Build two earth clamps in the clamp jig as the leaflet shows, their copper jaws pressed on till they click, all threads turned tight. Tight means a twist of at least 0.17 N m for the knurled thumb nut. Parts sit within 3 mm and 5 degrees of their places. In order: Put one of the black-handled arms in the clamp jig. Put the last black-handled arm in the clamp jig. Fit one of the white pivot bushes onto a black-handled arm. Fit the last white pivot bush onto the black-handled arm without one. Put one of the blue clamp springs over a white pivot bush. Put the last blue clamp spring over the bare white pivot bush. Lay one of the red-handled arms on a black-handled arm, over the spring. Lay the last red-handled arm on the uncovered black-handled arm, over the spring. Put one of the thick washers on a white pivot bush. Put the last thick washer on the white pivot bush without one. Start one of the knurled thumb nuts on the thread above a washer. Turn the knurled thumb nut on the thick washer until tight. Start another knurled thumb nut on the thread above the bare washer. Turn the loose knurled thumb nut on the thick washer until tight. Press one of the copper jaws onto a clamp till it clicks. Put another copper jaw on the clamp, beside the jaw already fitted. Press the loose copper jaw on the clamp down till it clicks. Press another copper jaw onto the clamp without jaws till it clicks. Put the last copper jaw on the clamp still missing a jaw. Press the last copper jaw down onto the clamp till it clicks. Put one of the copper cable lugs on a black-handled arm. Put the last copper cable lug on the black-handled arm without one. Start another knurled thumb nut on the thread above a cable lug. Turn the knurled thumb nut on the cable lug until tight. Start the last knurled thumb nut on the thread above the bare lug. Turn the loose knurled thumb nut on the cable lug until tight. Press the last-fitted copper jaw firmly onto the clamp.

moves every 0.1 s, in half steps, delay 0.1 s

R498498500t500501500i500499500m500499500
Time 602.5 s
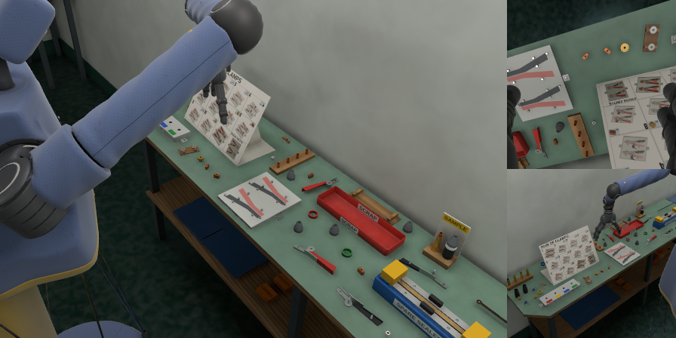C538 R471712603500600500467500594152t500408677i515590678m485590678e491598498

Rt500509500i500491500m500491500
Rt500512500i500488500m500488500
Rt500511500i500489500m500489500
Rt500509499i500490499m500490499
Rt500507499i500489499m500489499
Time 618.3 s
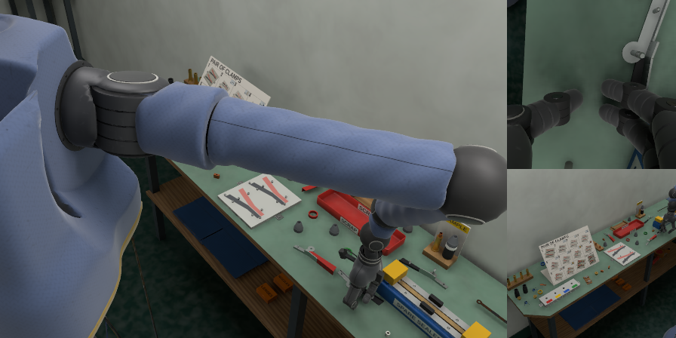C538 R582783459500600500568500573019t500479676i515520678m485520678e584613388

R496496500
hold
hold
R498488498
R498478498
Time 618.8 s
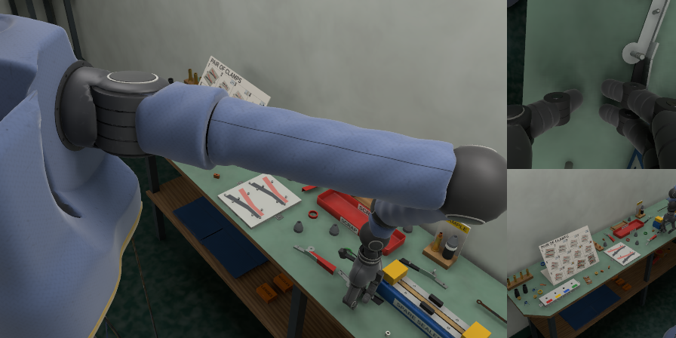C538 R582783459500600500568500573019t500479676i515520678m485520678e584613388

R498464498
R498452498
R500440504
R502434508
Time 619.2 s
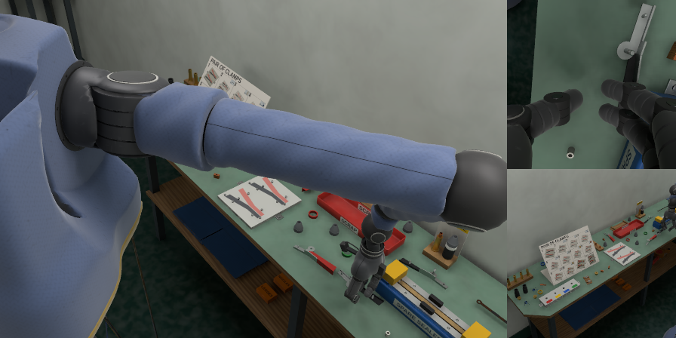C538 R582772459500600500568500573019t500479676i515520678m485520678e581610381

R509432520498498500500
R513428532
R517424539500498500500
R519424541500496500500
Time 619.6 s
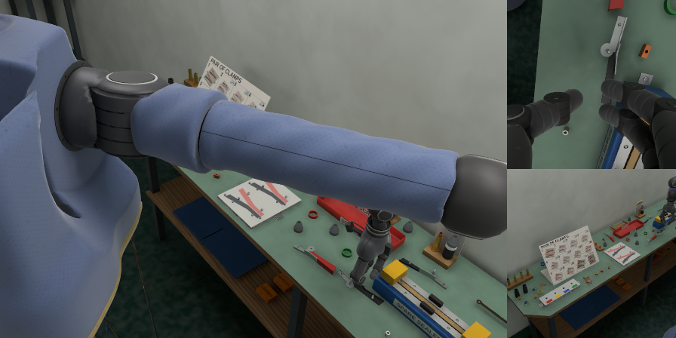C538 R585757466500600500567500574019t500479676i515520678m485520678e580608376

R515432534e502504504
R511444528500498500500e500506502
R509462520
R504478510
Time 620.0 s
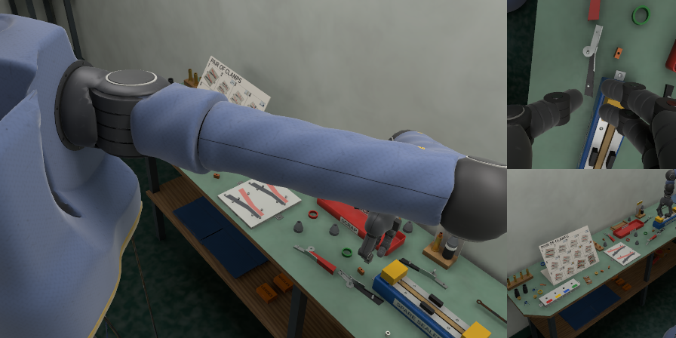C538 R588745472500600500565500576019t500479676i515520678m485520678e579608376

R500488504
hold
hold
R496506500
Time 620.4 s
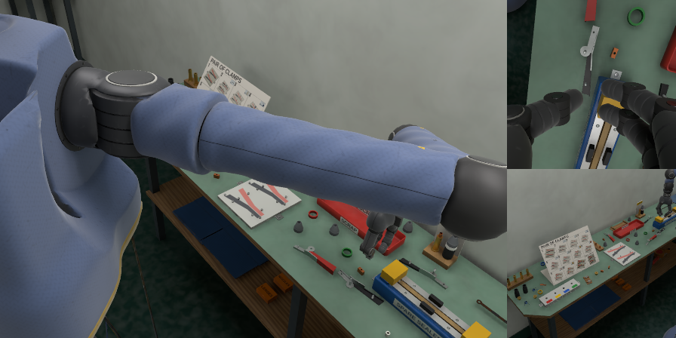C538 R589744473500600500565500576019t500479676i515520678m485520678e580608376

R494518502
R490536504
R488552504
R488560506500498498500
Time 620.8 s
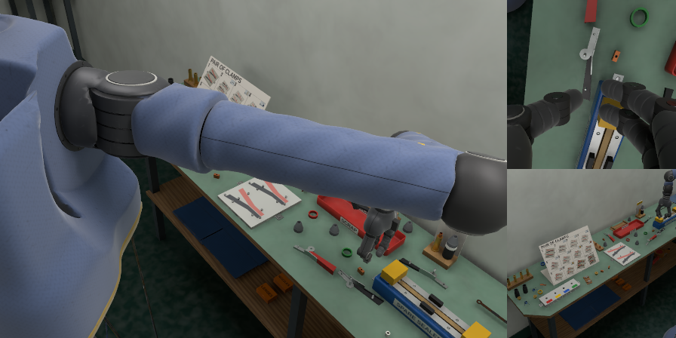C538 R587752474500600500565500576019t500479676i515520678m485520678e582609382

R488562506
R488562506
R488560504
R492550502
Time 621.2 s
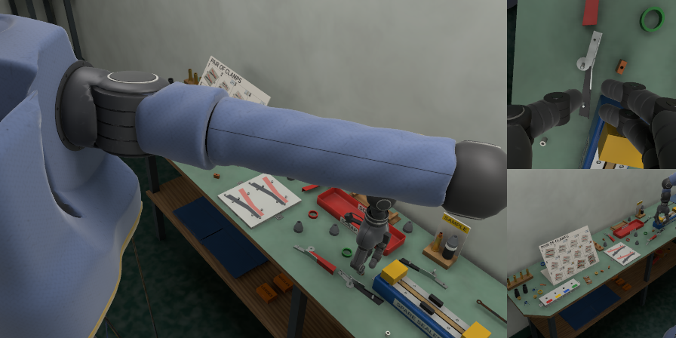C538 R585767475500600499565500576019t500479676i515520678m485520678e584611391

R496542498
R498536496
R498534498
R498532500
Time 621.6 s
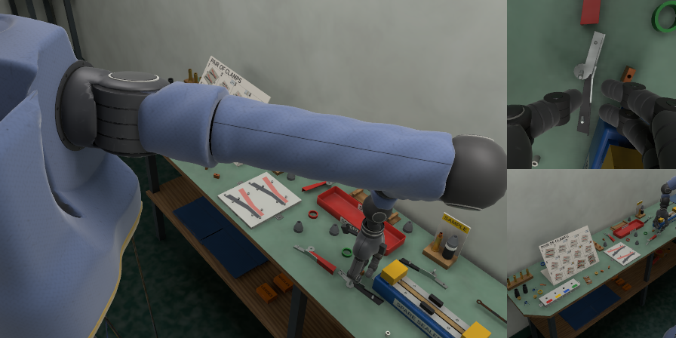C538 R585776475500600499565500576019t500479676i515520678m485520678e586613396

R498528500
R498520498
R498514496
R498506498
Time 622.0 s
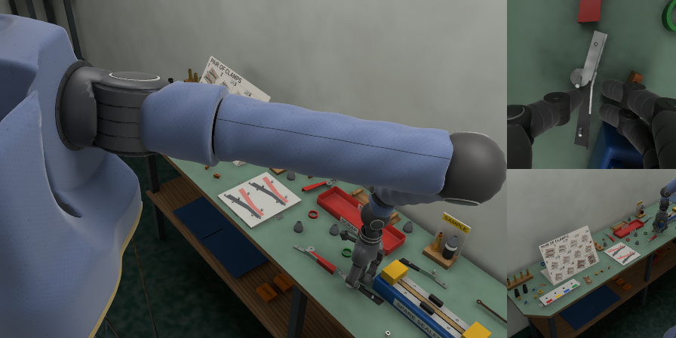C538 R585782475500600500565500576019t500479676i515520678m485520678e587615401

R496502500
hold
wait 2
R500496498
R502496496t500504500i500496500m500496500
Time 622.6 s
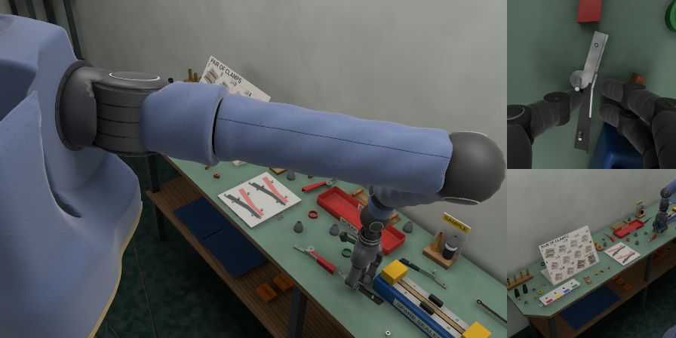C538 R585783476501600500565500576019t500479676i515520678m485520678e587615402

Rt500505500
Rt500505500i500495500m500495500
Rt500505500i500495500m500495500
Rt500505500i500495500m500495500
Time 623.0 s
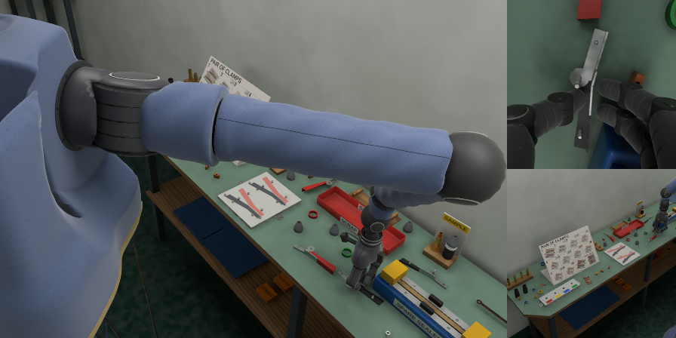C538 R586783475501600500565500576009t500484676i515516678m485516678e587615402

Rt500505500i500495500m500495500
Rt500505500i500495500m500495500
Rt500505500i500495500m500495500
Rt500504498i500497499m500497499
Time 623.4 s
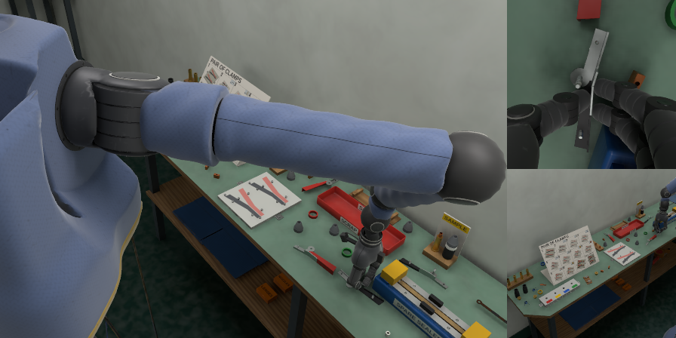C538 R586783475501600500565500576000t500488677i515511678m485511678e587615402

Rt500512493i500491495m500491495
Rt500521488i500484492m500484492
Rt500522487i500483491m500483491
R498496498t500522488m500483492
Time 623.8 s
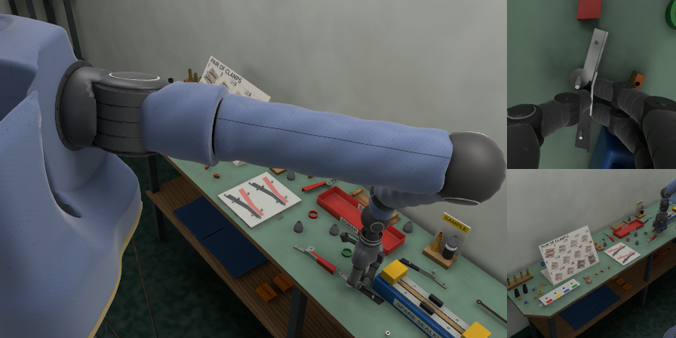C538 R586783475501600500565500576000t500490676i515509677m485509678e587615402

hold
Ri500484493
hold
hold
R498486498
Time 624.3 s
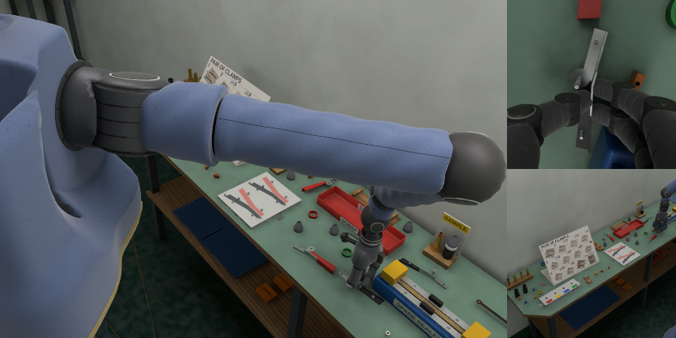C538 R586783475501600500565500576000t500490676i515509677m485509677e587615402

R498474498
R498460498
R496452498
R496448500500496500500e493494472
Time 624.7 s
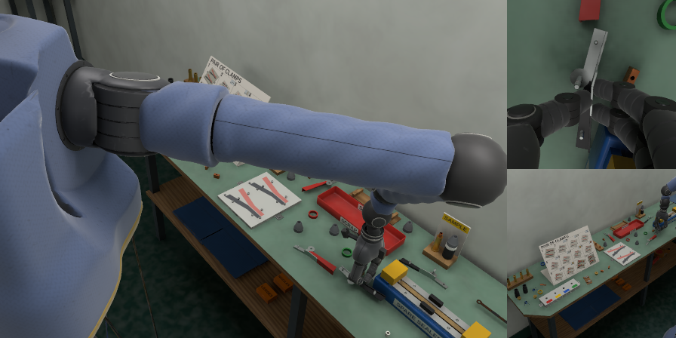C538 R586776475501600500565499576000t500490676i515509677m485509677e586613396

R494446498498494500500e491496470
R492444500498490500500e493496470
R490442500500486502500
R488440500500484502500
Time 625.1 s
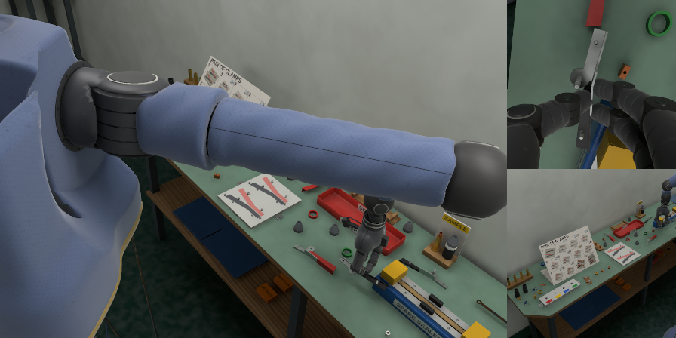C538 R585764475500600500559500581000t500490676i515509677m485509677e584611388

R490436498500482500500
R488422500500478500500
R482408503498472500500
R470394511498458500500e491498472
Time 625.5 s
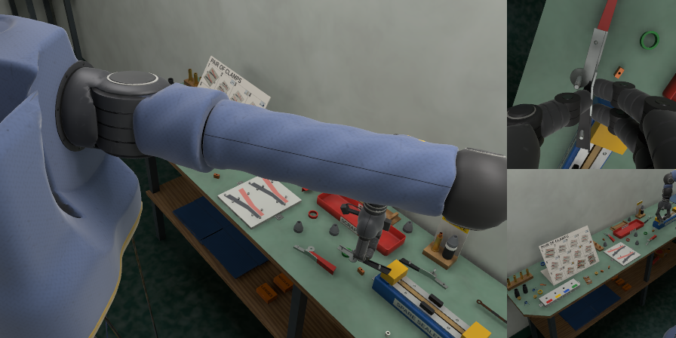C538 R582747475500600500544500590000t500490676i515509677m485509677e581608380

R459390525500446500500e493504484
R440410554500430500500e507506526
R425442577498418500500
R415478593498416502500
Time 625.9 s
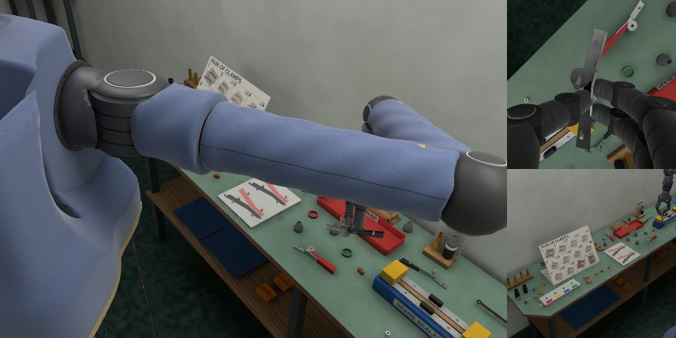C538 R570728486501600501493499600000t500490676i515509677m485509677e582609384

R413504601498420502500
R413516603500422500500
R415520599500424500500
R413520597502424500500
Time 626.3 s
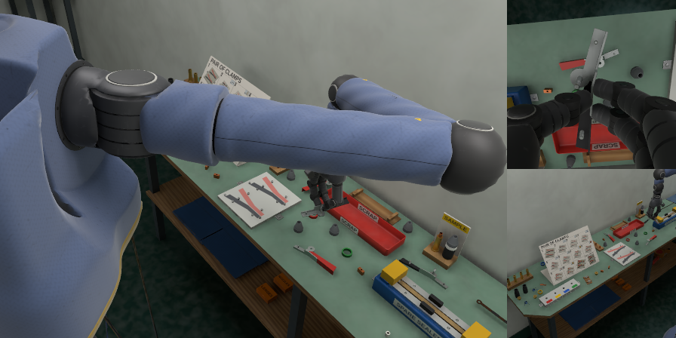C538 R554731506500600500443500582000t500490676i515509677m485509677e587612405

R415518595502424500500
R415518595502424500500e498520628
R415520597502424500500e490514632
R415520599502424500500
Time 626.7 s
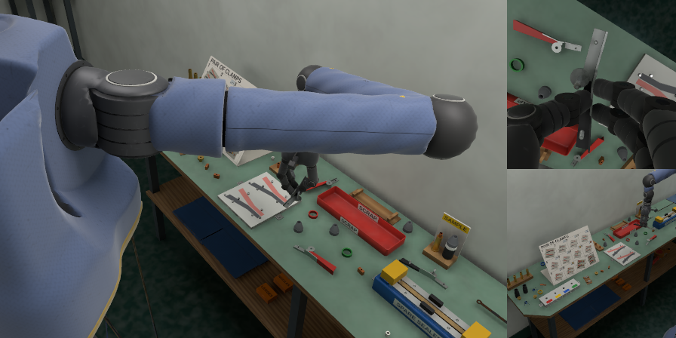C538 R535736527500600501407499536000t500490676i515509677m485509677e589618435

R415520597502424500500
R415524591502422500500
R415534583504422500500e466526611
R418558561504424500500e463532597
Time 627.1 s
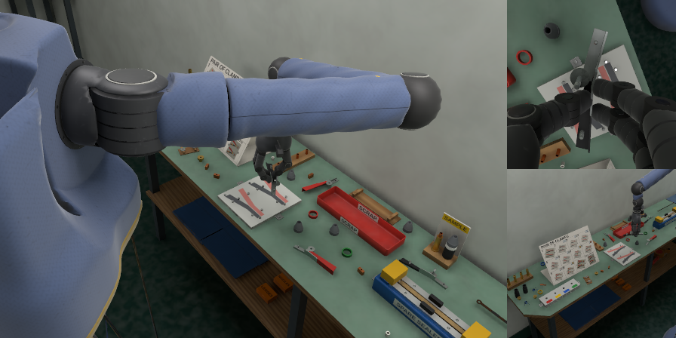C538 R514744551499600501405499470000t500490676i515509677m485509677e581624472

R423578537504428498500e465540579
R432592512504436498500e468546559
R444596498502446500500
R464586493502464500500
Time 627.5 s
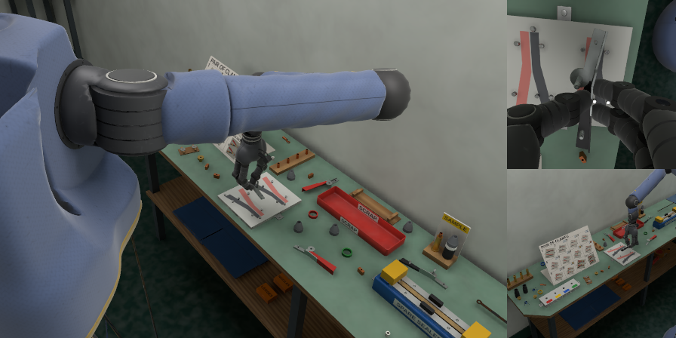C538 R501761557499600502427500431000t500490676i515509677m485509677e574630486

R482568493502482500500
R494546494502492500500
R498526496
R498508498
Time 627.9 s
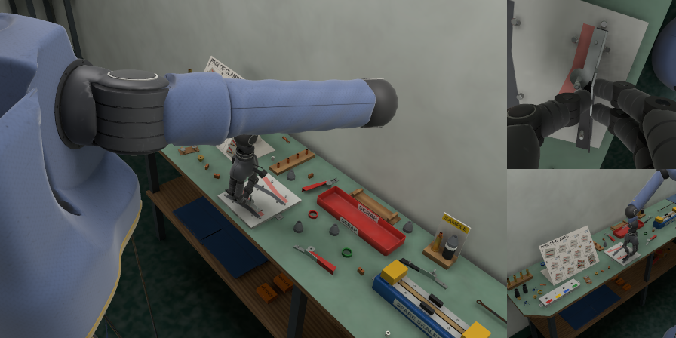C538 R497776556499600502438501422000t500490676i515509677m485509677e570640491

hold
hold
hold
R498498496
R498498494
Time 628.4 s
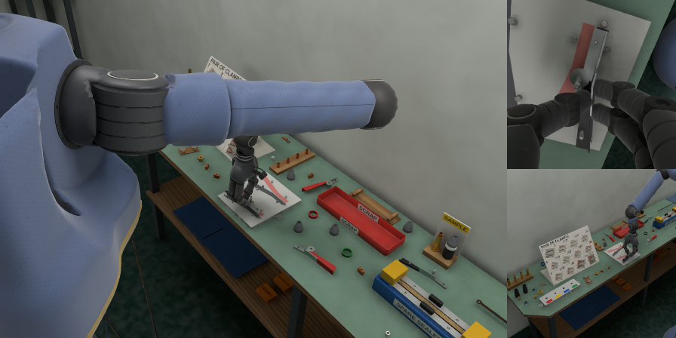C538 R497776556499600502437501422000t500490676i515509677m485509677e570640490

R498498494502502498500
R498496494
R498498496
R498502498
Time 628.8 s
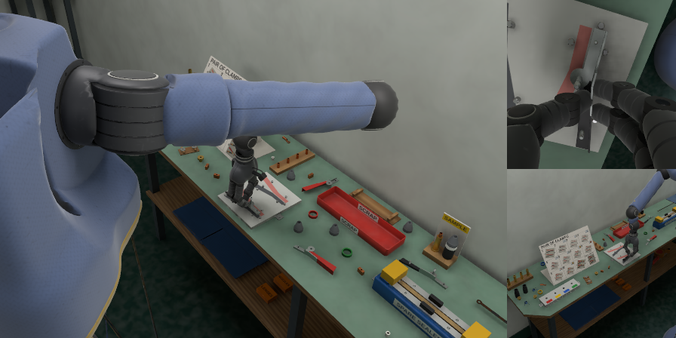C538 R497776555499600503437502423000t500490676i515509677m485509677e570640490

R498504498
R498504498
R498506500
R498508500
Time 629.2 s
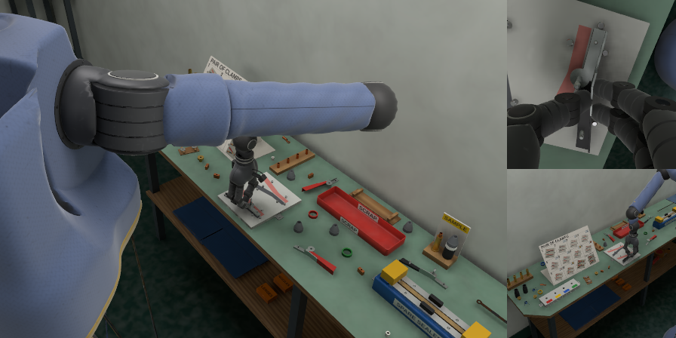C538 R497778555500600503437502423000t500490676i515509677m485509677e570641490

R498506498
R498504498
R498504498
R498502498e498498504
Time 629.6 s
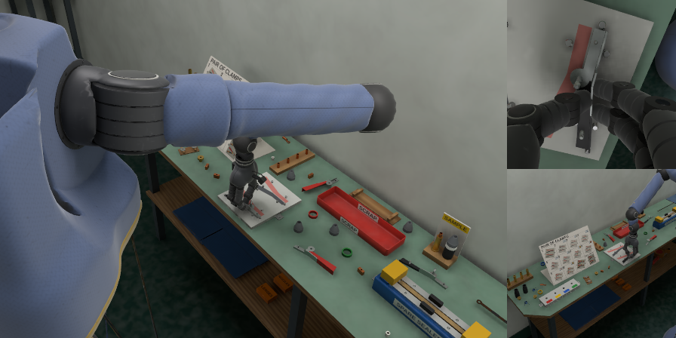C538 R497780555500600503437502423000t500490676i515509677m485509677e570642490

hold
hold
R498498498t500516492i500488495m500487494
Rt500506497i500496498m500495498
Rt500499500i500501500m500501500
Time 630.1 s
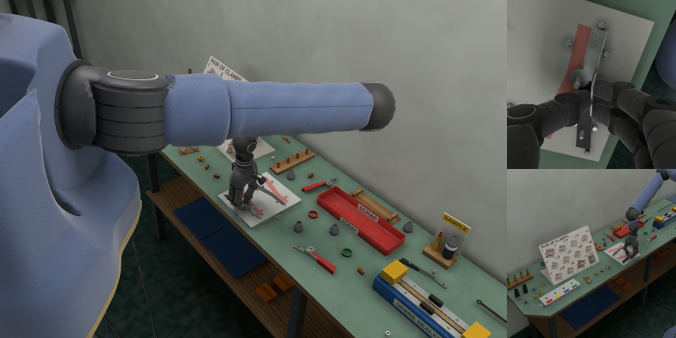C538 R497780555500600503437502423000t500490676i515509677m485509677e570642491

Rt500498500i500502500m500502500
Rt500497500i500503500m500503500
Rt500496500i500504500m500504500
Rt500493500i500507500m500507500
hold
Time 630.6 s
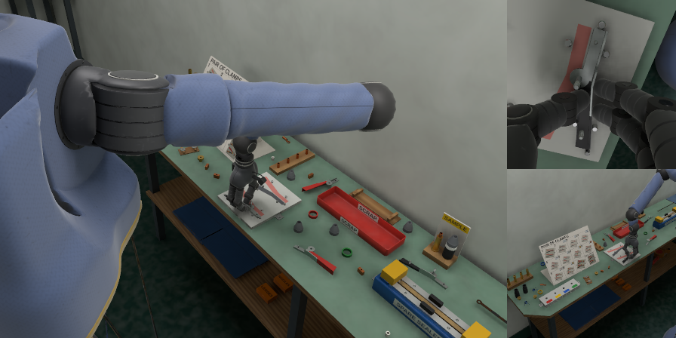C538 R497781555500600503437502423006t500485676i515513677m485513678e570642491

Ri500504501
Ri500502501
hold
hold
R498488498i500501500
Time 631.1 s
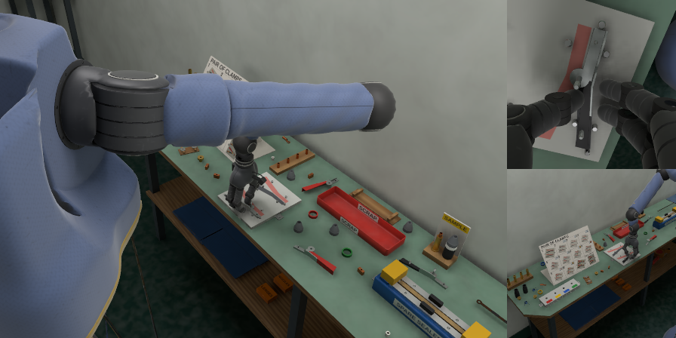C538 R497781555500600503437502423015t500480676i515518678m485518678e570642491

R498476498
R498456498
R504442496
R526440485
